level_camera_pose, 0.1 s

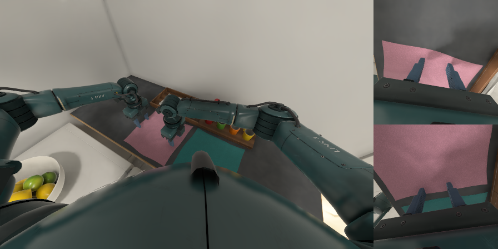R -53 497 308, 0 100 1, 50 0 86, 50. L -230 499 416, 0 100 1, 49 -1 87, 50. Base. Head 6 52. Camera 530, 0 78 62, 100 0 0
R487624327500600501550500586050 L443625354500600501549499587050 B500500500 E500500

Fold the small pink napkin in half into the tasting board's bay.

R487627327500600501550500586050 L443627354500600501549499587050
